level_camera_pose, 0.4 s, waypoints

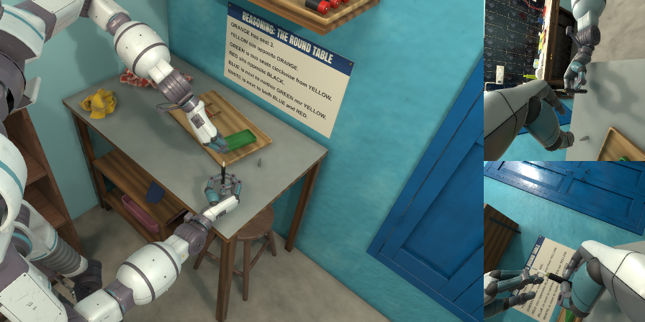R 20 1005 897, -6 -25 97, 100 -2 6, 0, tips 24 43 134, 27 69 136, 8 56 79. L 4 930 980, 57 75 34, -40 -11 91, 26, tips 21 -26 154, 22 -91 155, 8 -54 93. Base. Camera 1110, 6 72 69, 100 -8 0
R505751474494475597600498506000t500500500i500500500m500500500 L501733495557575534460489591026t500500500i500500500m500500500 B500500500

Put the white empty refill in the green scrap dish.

Rt500510496i502489492 L489729483580551532471488595021t500498500i500504500
